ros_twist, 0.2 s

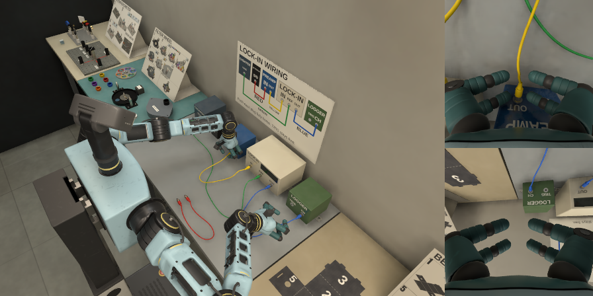R 475 -331 195, 81 -12 -57, 14 99 0, 24, tips 19 -20 109, 19 20 109, -19 19 109, -19 -20 109. L 614 144 38, 3 0 -100, -13 99 0, 24, tips 19 20 109, 19 -20 109, -19 -20 109, -19 20 109. Base. Camera -59 -693 1194, 42 55 -72, 80 -60 0

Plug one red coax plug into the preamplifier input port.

right_twist: {linear: {x: 0.000, y: 0.000, z: 0.000}, angular: {x: 0.00, y: 0.00, z: 0.00}}
right_gripper: {position: 0.024}
right_thumb: {thumb_x: 0.000, thumb_y: 0.000, thumb_z: 0.000}
right_index: {index_x: 0.000, index_y: 0.000, index_z: 0.000}
right_middle: {middle_x: 0.000, middle_y: 0.000, middle_z: 0.000}
right_ring: {ring_x: 0.000, ring_y: 0.000, ring_z: 0.000}
left_twist: {linear: {x: -0.055, y: -0.017, z: 0.091}, angular: {x: -0.12, y: -0.58, z: 0.20}}
left_gripper: {position: 0.024}
left_thumb: {thumb_x: 0.000, thumb_y: 0.000, thumb_z: 0.000}
left_index: {index_x: 0.000, index_y: 0.000, index_z: 0.000}
left_middle: {middle_x: 0.000, middle_y: 0.000, middle_z: 0.000}
left_ring: {ring_x: 0.000, ring_y: 0.000, ring_z: 0.000}
cmd_vel: {linear: {x: 0.000, y: 0.000}, angular: {z: 0.00}}
